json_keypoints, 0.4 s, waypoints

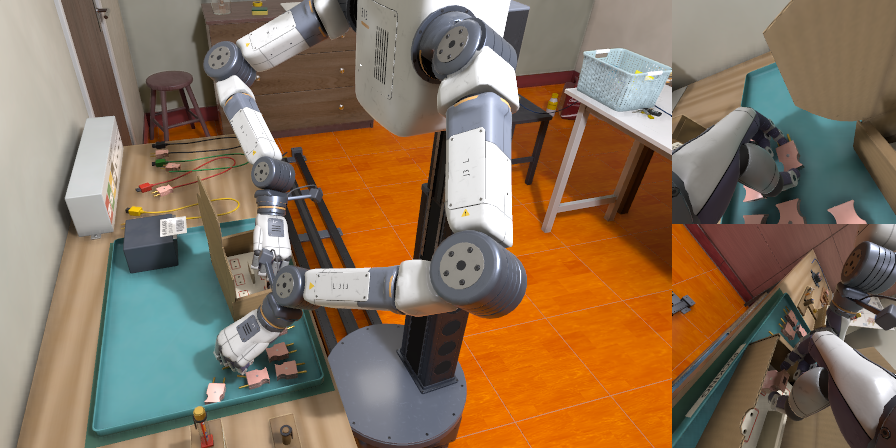R 386 74 64, 32 3 -95, 2 100 4, 19, tips 15 23 124, 15 72 125, 7 43 74, -10 40 64, -22 40 58. L 486 219 21, 4 -25 -97, -99 -15 0, 20, tips 15 -22 124, 16 -71 125, 6 -44 68, -10 -40 61, -21 -40 55. Base. Camera 540 865 792, -29 -75 -59, -94 35 1
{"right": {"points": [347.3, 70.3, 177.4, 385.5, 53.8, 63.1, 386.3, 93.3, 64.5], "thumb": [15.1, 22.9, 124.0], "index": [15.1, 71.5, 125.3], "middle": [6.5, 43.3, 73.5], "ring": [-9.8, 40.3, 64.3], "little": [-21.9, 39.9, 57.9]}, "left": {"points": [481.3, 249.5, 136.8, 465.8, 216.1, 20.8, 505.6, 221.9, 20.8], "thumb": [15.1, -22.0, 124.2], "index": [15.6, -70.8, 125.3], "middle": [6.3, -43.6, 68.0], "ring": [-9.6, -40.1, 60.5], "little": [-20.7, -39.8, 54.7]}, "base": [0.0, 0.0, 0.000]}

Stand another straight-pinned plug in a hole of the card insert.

{"right": {"points": [340.4, 68.7, 202.7, 390.4, 50.8, 93.1, 390.8, 92.7, 94.5], "thumb": [15.2, 21.2, 124.0], "index": [15.5, 72.9, 125.1], "middle": [6.5, 43.3, 74.5], "ring": [-9.8, 40.3, 65.1], "little": [-21.3, 38.9, 59.5]}, "left": {"points": [484.5, 249.4, 152.6, 470.7, 216.0, 37.5, 495.7, 219.7, 36.2], "thumb": [16.0, -35.7, 121.5], "index": [17.1, -56.9, 122.2], "middle": [6.3, -43.7, 64.0], "ring": [-9.6, -41.0, 56.6], "little": [-21.0, -40.5, 52.1]}, "base": [0.1, 0.0, -0.001]}
